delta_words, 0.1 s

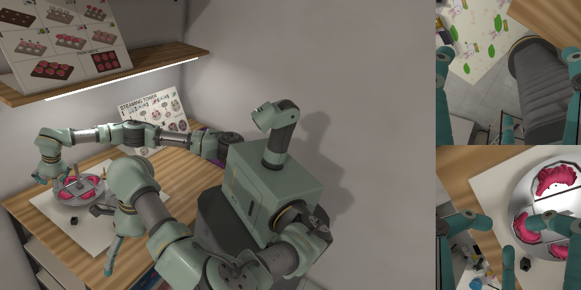R -545 796 804, -19 98 9, 98 18 7, 46, tips 0 -30 132, 27 16 133, -27 16 133. L -130 616 432, 0 100 0, -44 0 90, 142, tips 0 82 147, 71 -41 147, -71 -41 147. Base. Camera 1721, 7 55 83, 99 -13 0

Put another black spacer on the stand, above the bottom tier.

R right 17 down 4 near 29 tipaway 10 ccw 21 tipright 5 open 1t500500500i500500500m501499500 L right 0
